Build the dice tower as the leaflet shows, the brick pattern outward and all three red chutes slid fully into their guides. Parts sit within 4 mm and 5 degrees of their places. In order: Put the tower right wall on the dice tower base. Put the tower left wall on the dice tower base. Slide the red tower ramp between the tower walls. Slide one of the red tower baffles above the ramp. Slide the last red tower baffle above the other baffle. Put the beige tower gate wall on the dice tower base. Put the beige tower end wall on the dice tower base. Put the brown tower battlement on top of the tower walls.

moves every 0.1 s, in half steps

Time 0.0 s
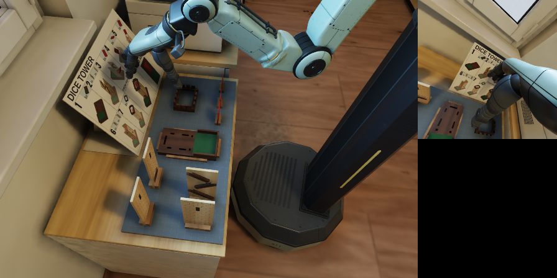C557 R464628384500600500405500530115t519487648i527625649m505626650r484626645e566616395

hold
B500500502
B499500508
B497500517
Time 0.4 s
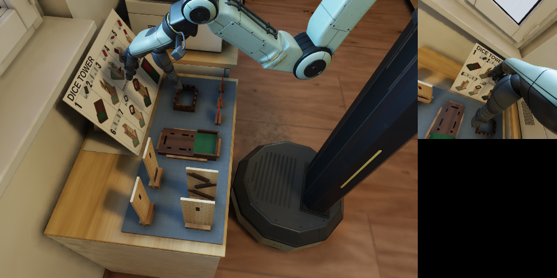C557 R464628382500600500404500529115t519487648i527625649m505626650r484626645e566616395

B496500526
R502500497 B495500534
B493500541
B492500547
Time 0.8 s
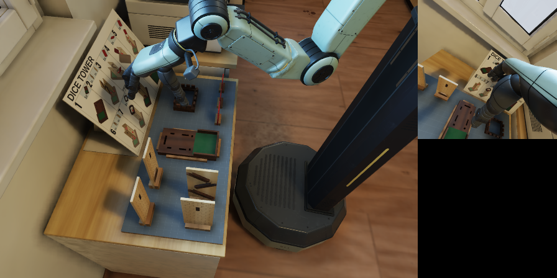C557 R469628365500600500402500518115t519487648i527625649m505626650r484626645e568616389

B492500553
R501498498 B491500558
B490499561
B490499563
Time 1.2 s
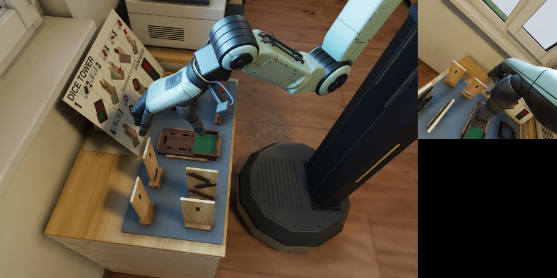C557 R481628338500600500400500500115t519487648i527625649m505626650r484626645e574616381

B490499565
B489499565
B489499564
B490499562
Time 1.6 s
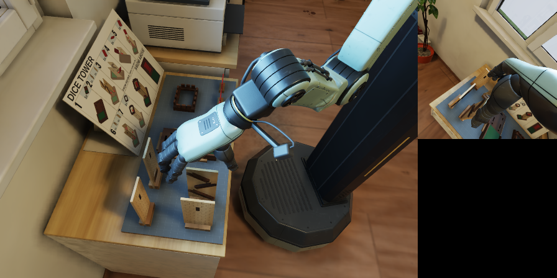C557 R500628312500600500402500480115t519487648i527625649m505626650r484626645e582616372

B491499560
B491500555
B492500550
B493500545
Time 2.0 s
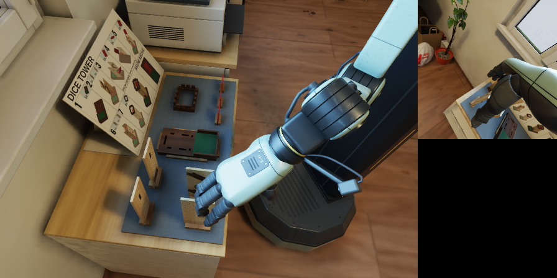C557 R518628294500600500407500464115t519487648i527625649m505626650r484626645e590616367

B494500539
R499500502 B495500531
B496500523
B497500514
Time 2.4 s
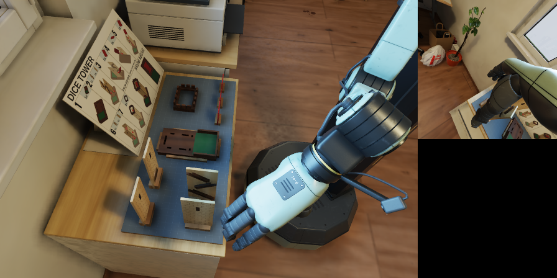C557 R530628286500600500410500456115t519487648i527625649m505626650r484626645e595616364

R496500502 B499500506
hold
hold
hold
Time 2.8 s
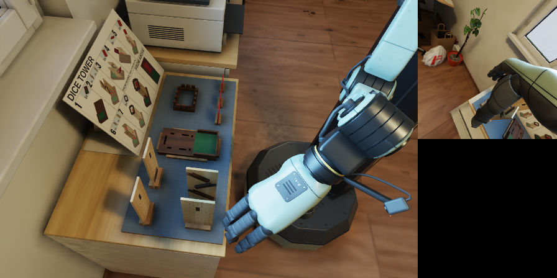C557 R530628286500600500410500456115t519487648i527625649m505626650r484626645e596616364

hold
hold
Rm500499500
Ri498500500m500486501r500492501
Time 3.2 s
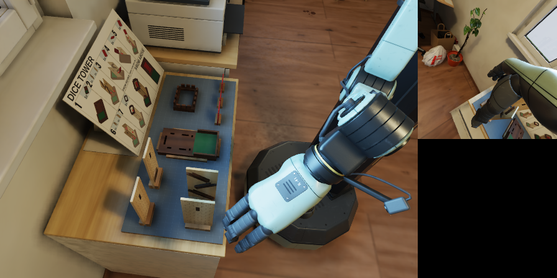C557 R530628286500600500410500456115t519487648i527625649m505625650r484626645e596616364

Ri495500500m501449484r500462497
Ri493500499m502433456r502428468
Rm502449447r502437444
Rm502479462r504467442
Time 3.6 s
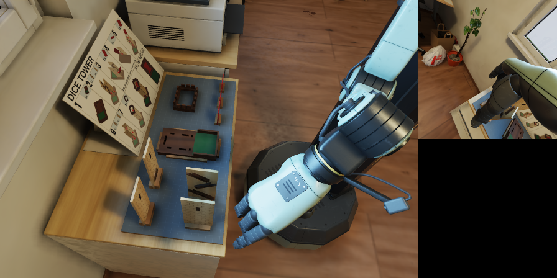C557 R530628286500600500410500456084t519487647i520625648m507555602r486550602e596616364

Rr501493466
Rm500499492
Rm500500495r500500496
hold
